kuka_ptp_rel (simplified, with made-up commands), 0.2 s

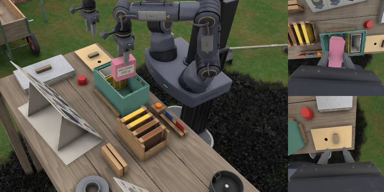R joints -15 11 -29 100 -16 67 -14, 408 -338 183, 0 0 -100, 11 -99 0, 45. L joints -29 24 7 84 -20 85 36, 425 50 271, 0 1 -100, -6 -100 -1, 46. Torso joints 501. Base. Camera 903 936 1049, -40 -59 -71, -85 52 4

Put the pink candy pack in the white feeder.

L: PTP_REL {A1 -4.62, A2 5.54, A3 0.32, A4 -6.21, A5 0.76, A6 2.30, A7 8.08}
L: GRIP(39.8)
